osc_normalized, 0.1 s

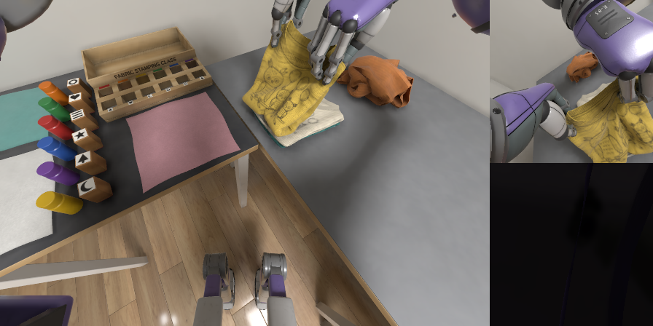R 466 -149 177, -7 11 -99, -50 86 13, 3, tips 16 33 125, 22 50 126, 4 52 126, -13 47 121. L 583 -81 177, -8 11 -99, -56 82 13, 4, tips 8 -33 125, 22 -51 126, 10 -53 127, -12 -48 122. Base. Head 0 62. Camera 188 0 362, 47 0 -88, 0 -100 0

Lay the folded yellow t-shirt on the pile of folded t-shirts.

[0.018, -0.032, -0.025, 0.012, 0.005, 0.000, 1.00, 0.000, 0.000, 0.000, 0.000, 0.000, 0.000, 0.000, 0.000, 0.000, 0.000, 0.000, 0.000, 0.019, -0.031, -0.024, 0.010, 0.010, 0.001, 1.00, 0.000, 0.000, 0.000, 0.000, 0.000, 0.000, 0.000, 0.000, 0.000, 0.000, 0.000, 0.000, 0.000, 0.000, 0.000, 0.000, 0.000]
